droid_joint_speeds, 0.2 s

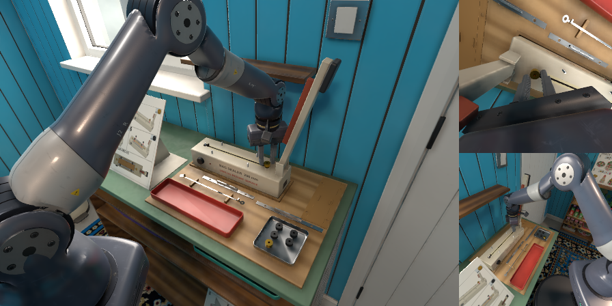R joints 44 60 63 0 57 128, 470 -391 103, 0 0 -100, -15 99 0, 24. Torso joints 584. Base. Camera -168 -311 600, 81 4 -59, 1 -100 -6

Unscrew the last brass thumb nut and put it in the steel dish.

[0.00, 0.00, 0.00, 0.00, 0.01, -0.07, 0.78, 0.000, 0.000, 0.000, 0.00]
